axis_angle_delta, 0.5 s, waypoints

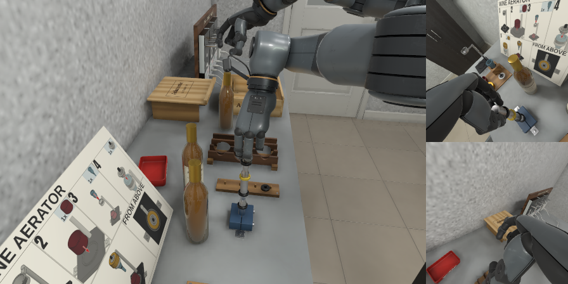R 540 -370 381, 39 15 -91, 35 -93 0, 28, tips 17 16 108, 27 77 109, 6 44 75, -13 40 67. L 502 -116 233, -5 -16 -99, -30 -94 17, 15, tips 16 -30 124, 25 -62 126, 6 -62 124, -14 -42 56. Camera 586 443 616, -1 -84 -54, -100 1 1

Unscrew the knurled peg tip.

right position: 0.0 0.0 0.0; gripper: 2.8; thumb: 0.0 0.0 0.0; index: 0.0 0.0 0.0; middle: 0.0 0.0 0.0; ring: 0.0 0.0 0.0
left position: 0.0 -0.2 0.0; rotation: 0.00 0.00 -1.00 56.8; gripper: 3.5; thumb: 0.0 0.9 0.0; index: 0.1 -0.9 -0.1; middle: 0.0 -1.1 0.0; ring: 0.0 0.1 0.8
